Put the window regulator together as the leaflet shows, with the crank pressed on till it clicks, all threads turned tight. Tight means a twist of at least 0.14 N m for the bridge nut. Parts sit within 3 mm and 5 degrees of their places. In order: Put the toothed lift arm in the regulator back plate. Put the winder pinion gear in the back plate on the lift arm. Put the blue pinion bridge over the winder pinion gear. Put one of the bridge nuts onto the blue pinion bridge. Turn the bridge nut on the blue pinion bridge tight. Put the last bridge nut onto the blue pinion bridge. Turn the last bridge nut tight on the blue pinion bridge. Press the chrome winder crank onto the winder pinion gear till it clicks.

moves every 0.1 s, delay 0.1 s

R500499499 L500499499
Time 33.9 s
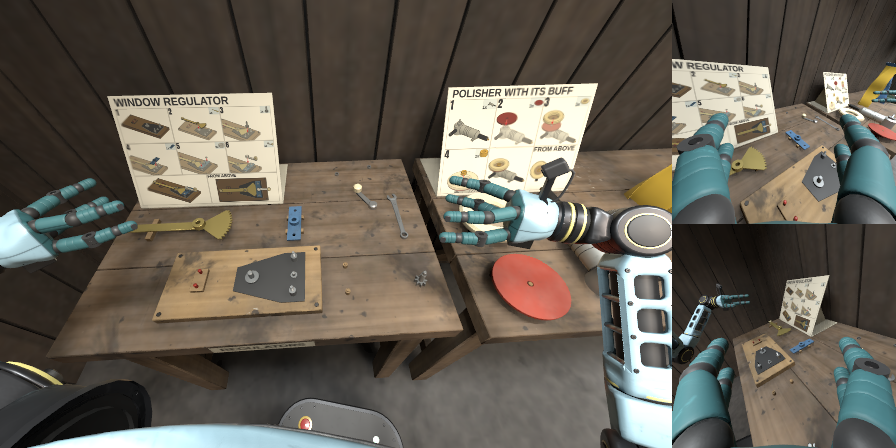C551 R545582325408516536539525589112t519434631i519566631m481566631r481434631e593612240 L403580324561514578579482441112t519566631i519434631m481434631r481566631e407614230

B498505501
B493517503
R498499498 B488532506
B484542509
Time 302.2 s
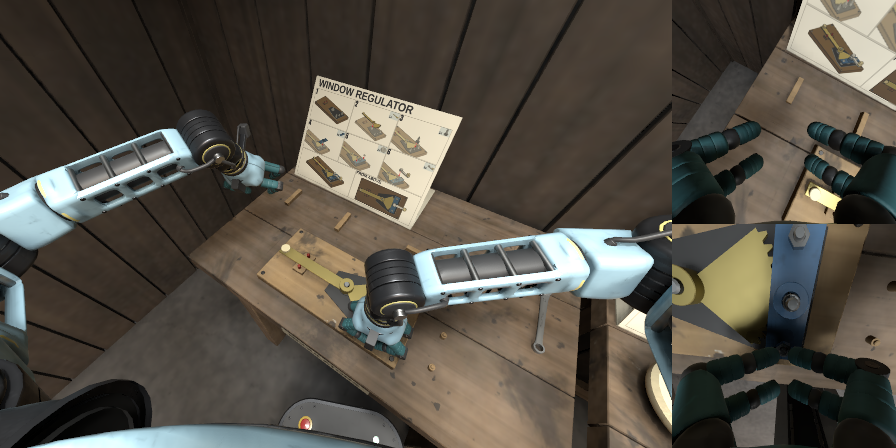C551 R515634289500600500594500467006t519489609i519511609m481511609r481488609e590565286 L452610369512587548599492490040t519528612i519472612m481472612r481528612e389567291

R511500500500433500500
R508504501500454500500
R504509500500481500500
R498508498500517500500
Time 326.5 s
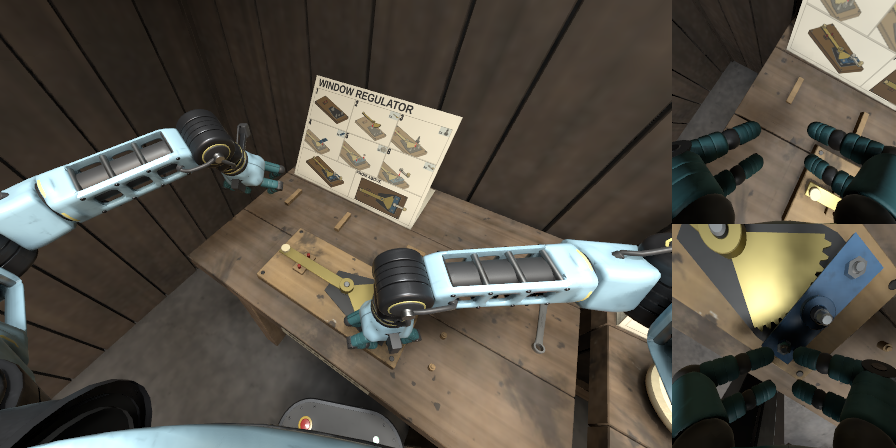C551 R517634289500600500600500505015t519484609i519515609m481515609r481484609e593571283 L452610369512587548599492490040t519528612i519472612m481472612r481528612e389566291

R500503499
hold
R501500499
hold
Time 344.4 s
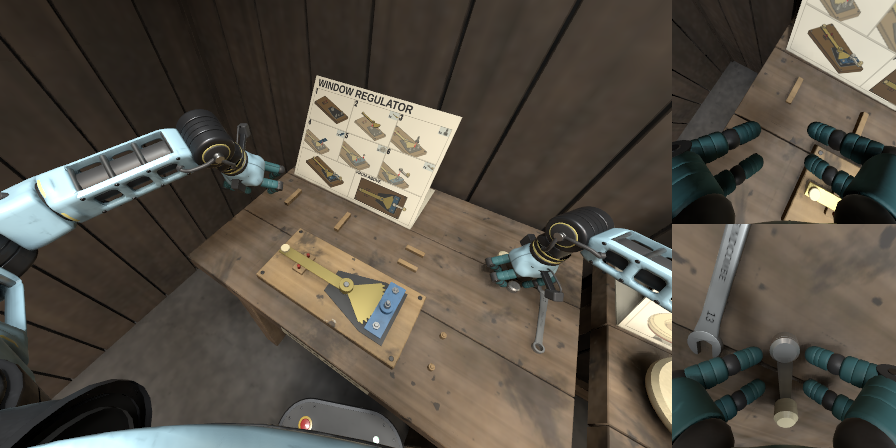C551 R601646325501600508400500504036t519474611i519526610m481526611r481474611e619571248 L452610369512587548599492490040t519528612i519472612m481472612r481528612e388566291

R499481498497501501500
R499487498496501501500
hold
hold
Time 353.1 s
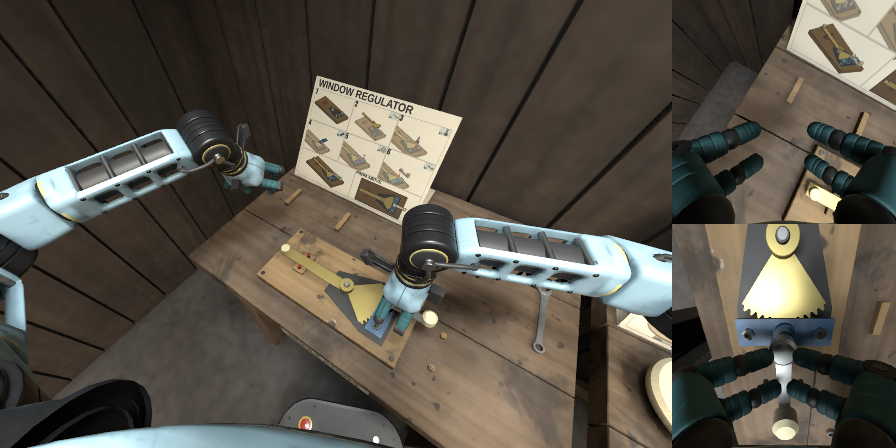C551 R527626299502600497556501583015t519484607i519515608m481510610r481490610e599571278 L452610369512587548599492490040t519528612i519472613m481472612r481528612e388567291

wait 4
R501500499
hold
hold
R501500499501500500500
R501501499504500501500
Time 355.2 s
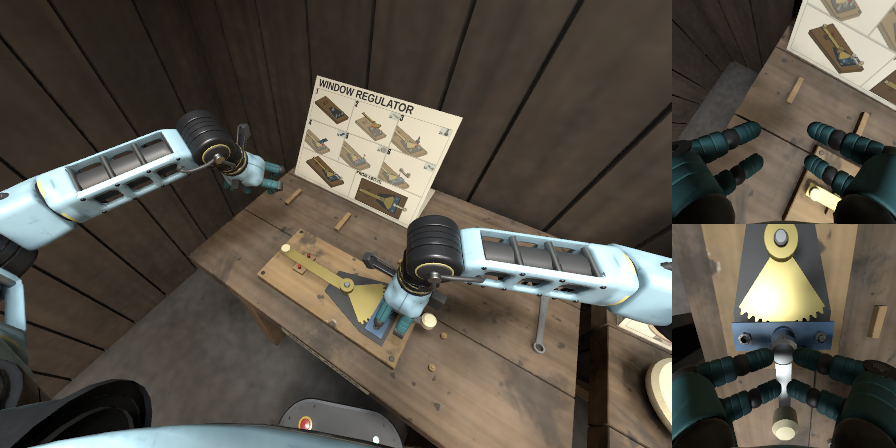C551 R527628300499600503556498583015t519484607i519515608m481510610r481490610e601571276 L452610369512587548599492490040t519528612i519472612m481472612r481528612e389567291

hold
R502495498
R502492498
R502492498
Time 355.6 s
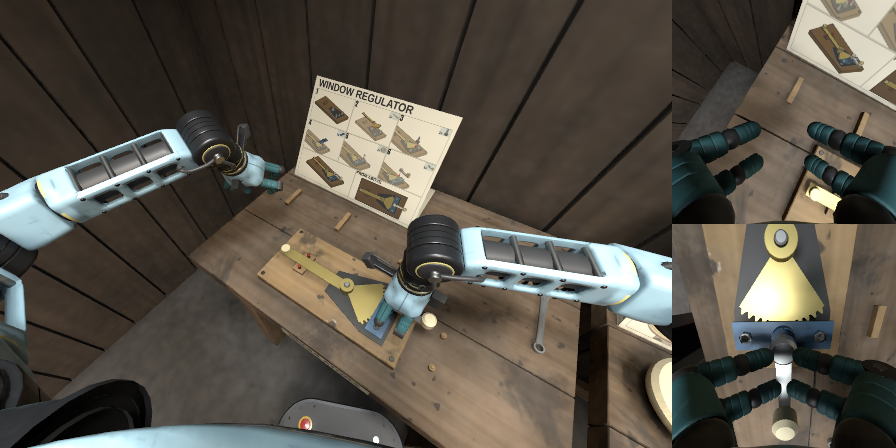C551 R527628299499600503556498583015t519484608i519515608m481510610r481490610e601571276 L452610369512587548599492490040t519528612i519472612m481472612r481528612e389567291

hold
R500498499
hold
hold
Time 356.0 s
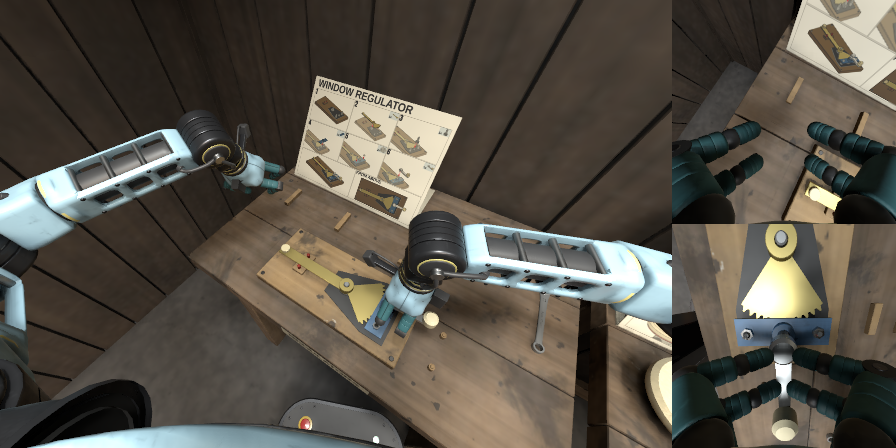C551 R527626299499600503556498583015t519484608i519515608m481510610r481490610e601571277 L452610369512587548599492490040t519528612i519472612m481472612r481528612e388567291

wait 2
R500500499
R500502500501500501500
R499504500501500502500
R500505500501500502500
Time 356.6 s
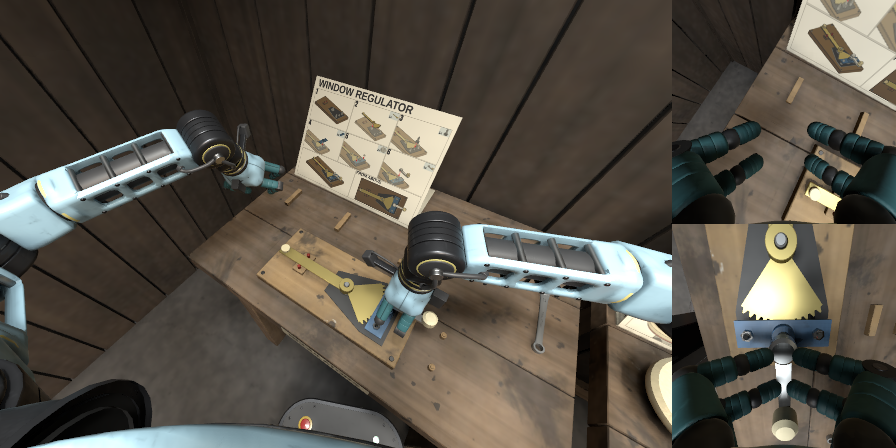C551 R527627300498600503556498583015t519484608i519515608m481510610r481490610e601571277 L452610369512587548599492490040t519528612i519472612m481472612r481528612e388567291

R500506499
R500506499
R500507499
R501507499
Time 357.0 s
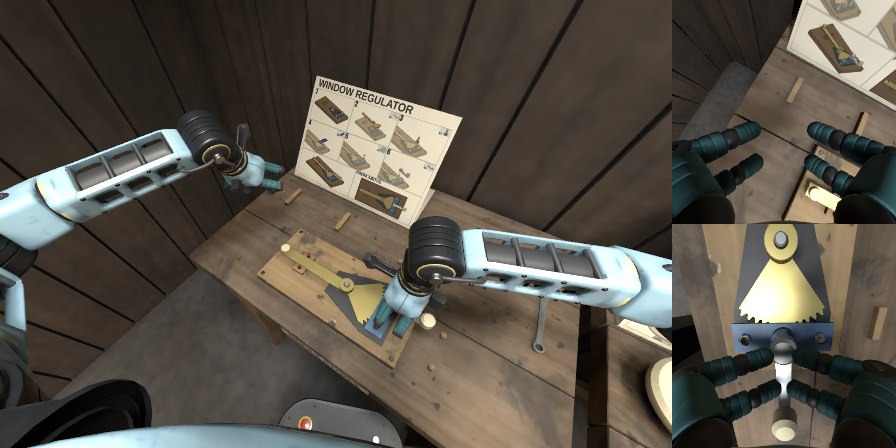C551 R527629300497600504556498583015t519484608i519515608m481510610r481490610e602572276 L452610369512587548599492490040t519528612i519472612m481472612r481528612e388567291

R500499499
R501499499t500512493i500480484m500477462r500524464
hold
hold
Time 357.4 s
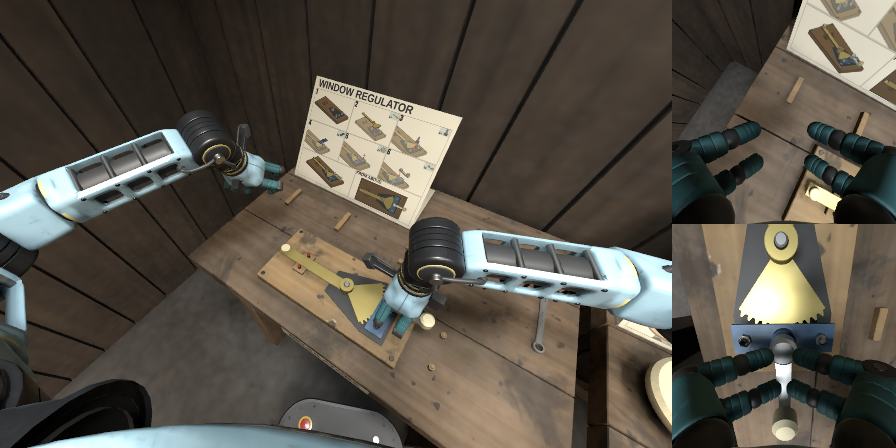C551 R527629300497600504556499583015t519484608i519515608m481510610r481490610e602572276 L452610369512587548599492490040t519528612i519472612m481472612r481528612e389567291

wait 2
R501500499
R501502499
R501505499
R501507499
R501509499
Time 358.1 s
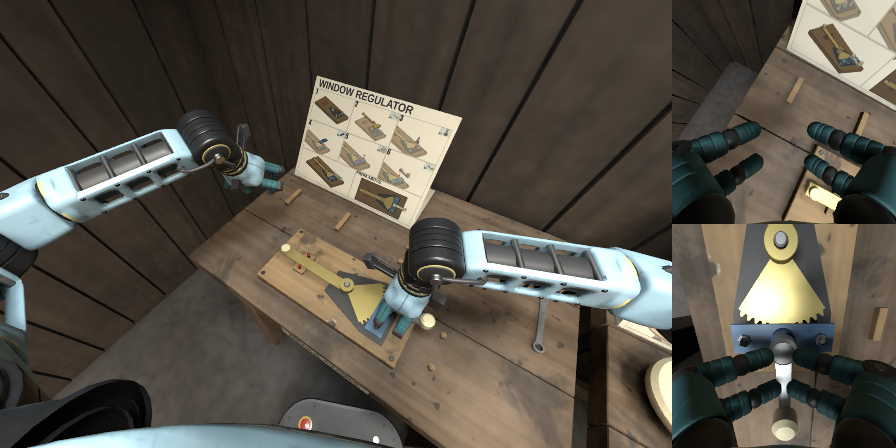C551 R527629300496600504556498583015t519484607i519515608m481510610r481490610e602572276 L452610369512587548599492490040t519528612i519472612m481472612r481528612e389567292

R501510499
Rt500515486i500478477m500476471r500524471
R500509499
hold
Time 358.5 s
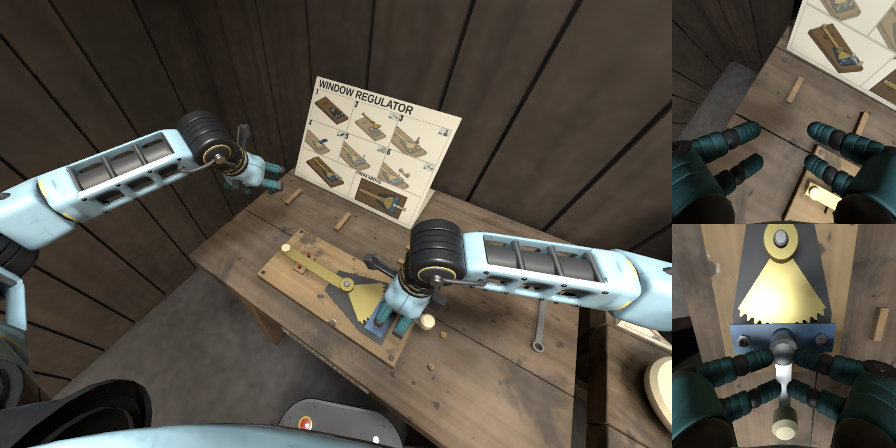C551 R527630300496600505556498583015t519484607i519515607m481510610r481490610e602572276 L452610369512587548599492490040t519528612i519472612m481472612r481528612e389567292

R500506499
R500503499
R500500499
R500498499
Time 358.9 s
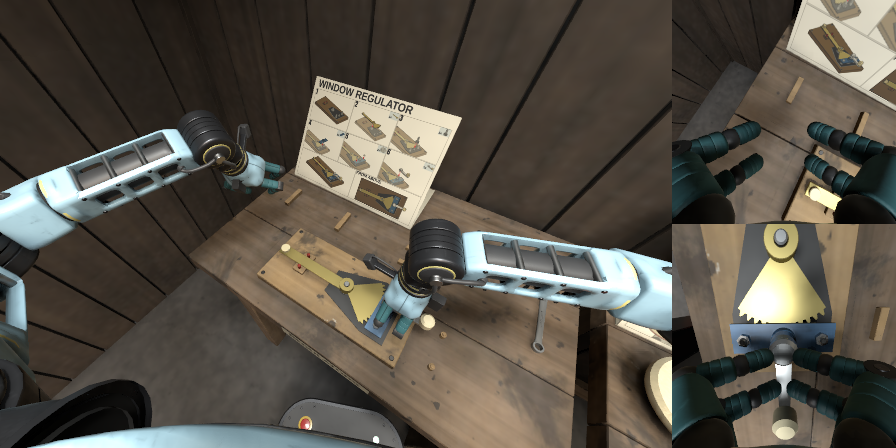C551 R527630300496600504556498583015t519484607i519515607m481510610r481490610e602572276 L452610369512587548599492490040t519528612i519472612m481472612r481528612e389567292

R500497499
R500496499
hold
hold
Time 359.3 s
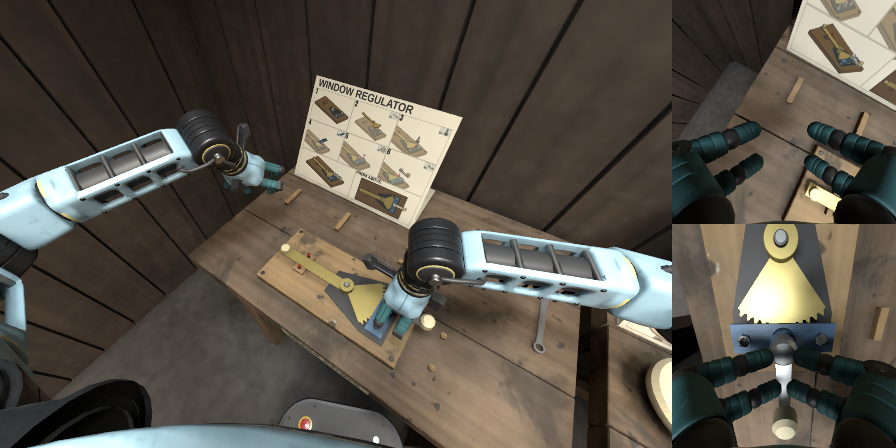C551 R527629300497600504556499583015t519484607i519515607m481510610r481490610e602572276 L452610369512587548599492490040t519528612i519472612m481472612r481528612e388566291

hold
hold
hold
R500499499
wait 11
Rt500512491i500481483m500479478r500521478
Rt500505497i500492495m500490493r500510493
R501497499t500499500i500501500m500501500r500499500
Rt500497500i500503500m500503500r500497500
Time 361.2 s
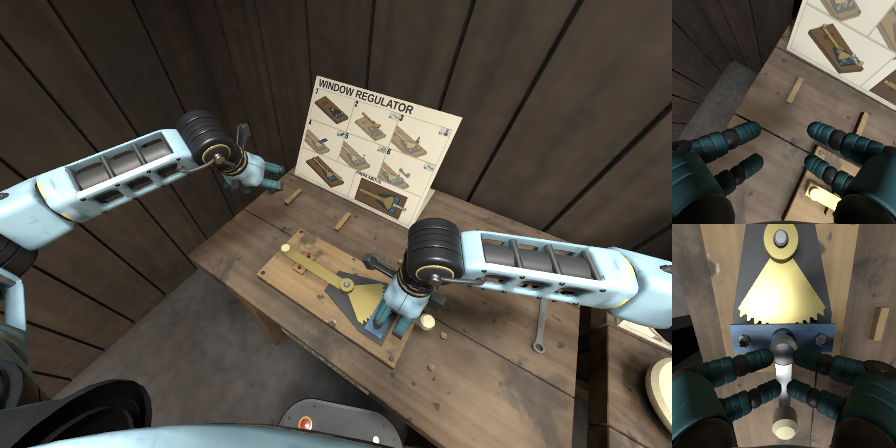C551 R527629300497600504556498583015t519484607i519515607m481510610r481490610e602572276 L452610369512587548599492490040t519528612i519472612m481472612r481528612e388567291

Rt500495500i500505500m500506500r500494500
Rt500489505i500511504m500517501r500483501
Rt500493503i500509503m500515501r500486501
hold
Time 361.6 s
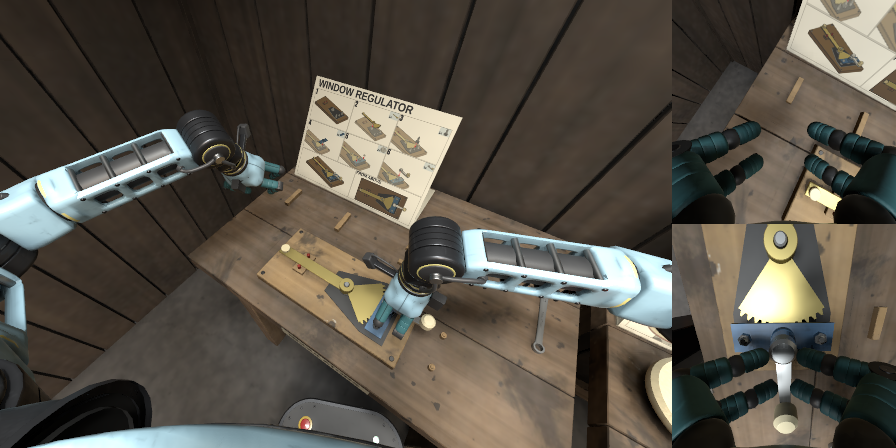C551 R527629300497600504556498583025t519479608i519520608m481516610r481484610e602572276 L452610369512587548599492490040t519528612i519472612m481472612r481528612e388567291

Rm500504500
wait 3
Rt500499501
R500500499
hold
hold
R501499499
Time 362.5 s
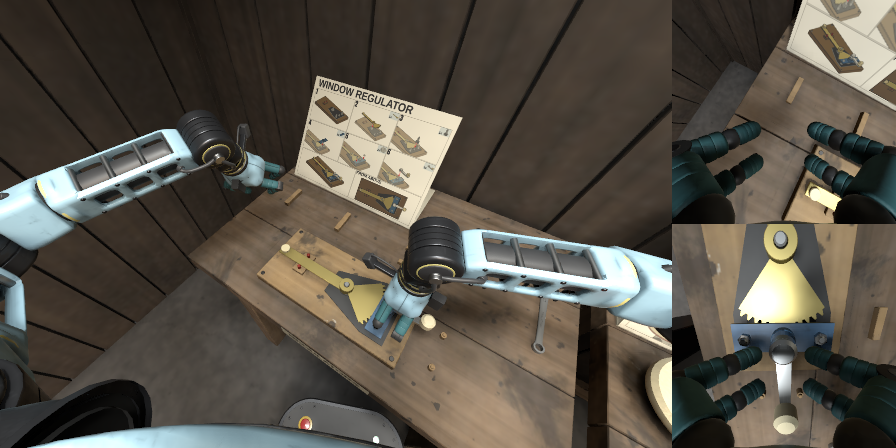C551 R527629300497600504556498583036t519473611i519526610m481526611r481474611e602572276 L452610369512587548599492490040t519528612i519472612m481472612r481528612e388567291

R501490499
R501479499
R502466499502501500500
R504457500503502500500
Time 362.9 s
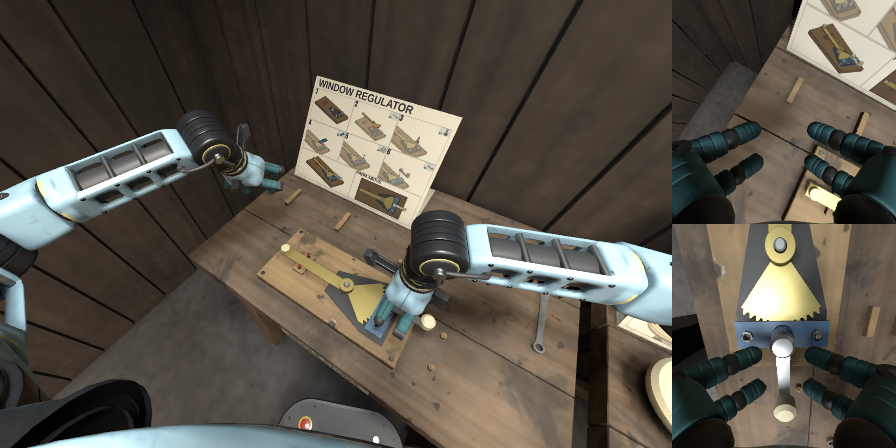C551 R527625300497600504556498583036t519473611i519526610m481526611r481474611e602571276 L452610369512587548599492490040t519528612i519472613m481472612r481528612e388567291

R513451504507504499500
R523450508512506499500
R533455513516507499500
R540462516519507500500
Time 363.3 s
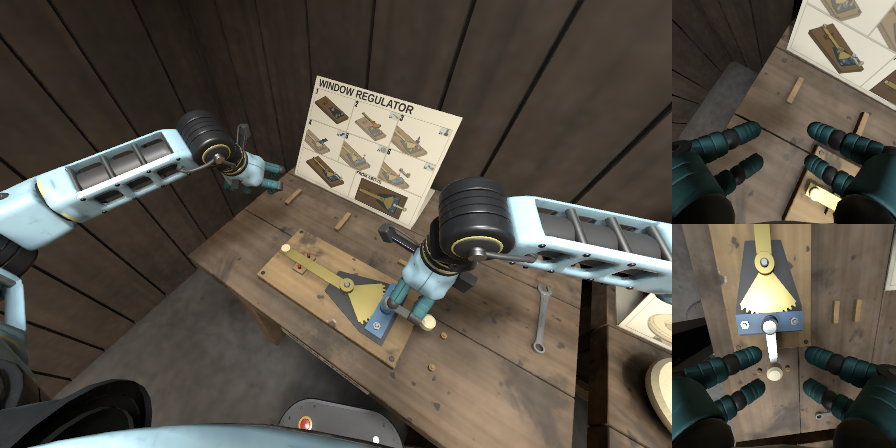C551 R532608302498599515560490579036t519473611i519526610m481526611r481474611e605563274 L452610369512587548599492490040t519528612i519472612m481472612r481528612e389567291

R546470518520508500500
R551477520519508501500
R554482522516509500500
R556487524513509500500
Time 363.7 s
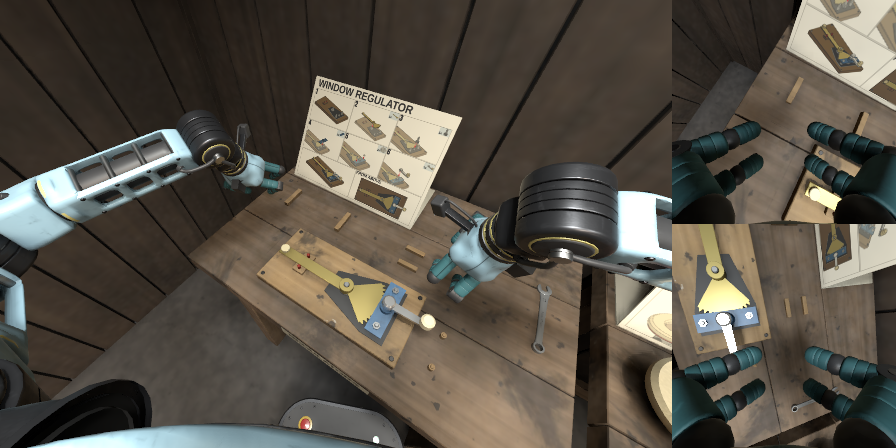C551 R548597310499593537567473569036t519473611i519526610m481526611r481474611e616558260 L452610369512587548599492490040t519528612i519472612m481472612r481528612e388567291

R557492525508509499500
R557497526504509499500
R556502525503509499500
R553508523503509500500
